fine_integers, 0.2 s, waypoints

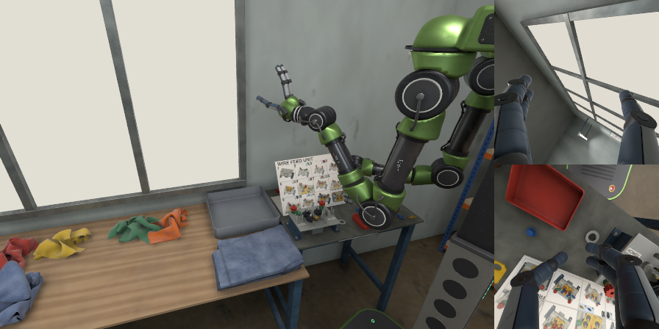R 418 -124 131, 0 3 -100, -26 97 3, 26, tips 0 -22 145, 12 21 147, -12 21 146. L 560 326 740, 77 16 62, 60 13 -79, 126, tips 0 75 145, 12 -74 147, -12 -74 147. Base. Camera -204 973 924, 73 -52 -45, -58 -81 -1
41760,-12390,13127,-4105,31138,484,2638,0,-2224,14526,1151,2131,14678,-1151,2117,14650,56036,32555,73966,-7571,6152,-12610,12610,0,7516,14545,1152,-7403,14656,-1151,-7403,14656,0,0,0

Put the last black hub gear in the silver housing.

39940,-21147,11679,-4109,31158,232,2649,0,-2255,14523,1151,2030,14678,-1151,2128,14644,56033,32514,73970,-7584,6144,-12605,12610,0,7519,14542,1152,-7410,14652,-1151,-7410,14652,-2,3,2
